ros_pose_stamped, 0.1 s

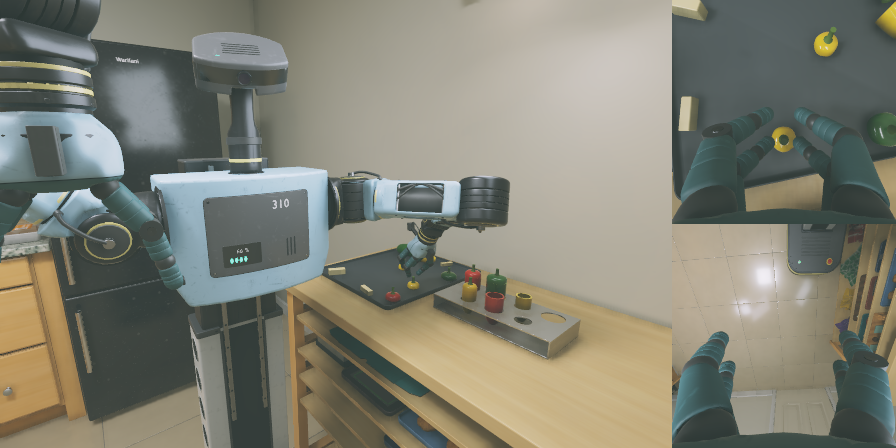R 381 -250 1219, 0 0 -100, 0 100 0, 112, tips 19 -66 131, 19 66 131, -19 66 131, -19 -66 131. L -45 549 929, -50 8 -86, 16 99 0, 20, tips 19 18 131, 19 -18 131, -19 -18 131, -19 18 131. Base. Camera 717 -216 1330, -82 52 -23, 54 84 -1
right_pose: {position: {x: 0.3813, y: -0.2499, z: 1.2190}, orientation: {x: 0.000, y: -1.000, z: -0.001, w: 0.001}}
right_gripper: {position: 0.1117}
right_thumb: {thumb_x: 0.0186, thumb_y: -0.0658, thumb_z: 0.1312}
right_index: {index_x: 0.0186, index_y: 0.0657, index_z: 0.1312}
right_middle: {middle_x: -0.0186, middle_y: 0.0657, middle_z: 0.1312}
right_ring: {ring_x: -0.0186, ring_y: -0.0657, ring_z: 0.1312}
left_pose: {position: {x: -0.0451, y: 0.5491, z: 0.9290}, orientation: {x: -0.076, y: -0.962, z: -0.020, w: 0.260}}
left_gripper: {position: 0.0203}
left_thumb: {thumb_x: 0.0186, thumb_y: 0.0182, thumb_z: 0.1313}
left_index: {index_x: 0.0186, index_y: -0.0183, index_z: 0.1308}
left_middle: {middle_x: -0.0186, middle_y: -0.0182, middle_z: 0.1308}
left_ring: {ring_x: -0.0186, ring_y: 0.0183, ring_z: 0.1309}
base: {forward: 0.0000, left: 0.0000, turn_left: 0.000}

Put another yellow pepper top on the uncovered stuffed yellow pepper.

right_pose: {position: {x: 0.3814, y: -0.2499, z: 1.2189}, orientation: {x: 0.000, y: -1.000, z: -0.001, w: 0.001}}
left_pose: {position: {x: -0.0452, y: 0.5489, z: 0.9138}, orientation: {x: -0.076, y: -0.963, z: -0.021, w: 0.259}}
left_gripper: {position: 0.0199}
left_thumb: {thumb_x: 0.0186, thumb_y: 0.0181, thumb_z: 0.1314}
left_index: {index_x: 0.0186, index_y: -0.0178, index_z: 0.1304}
left_middle: {middle_x: -0.0186, middle_y: -0.0177, middle_z: 0.1303}
left_ring: {ring_x: -0.0186, ring_y: 0.0176, ring_z: 0.1305}
base: {forward: 0.0000, left: -0.0001, turn_left: 0.000}
